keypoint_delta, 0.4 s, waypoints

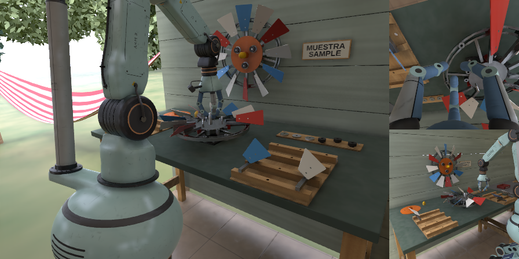R 55 231 914, 3 100 2, -13 -1 99, 28, tips 0 -22 147, 19 12 146, -19 11 146. Base. Camera 390, -2 31 95, 100 6 0

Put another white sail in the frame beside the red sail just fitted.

R566502398458498496529501487i501500500m500500500
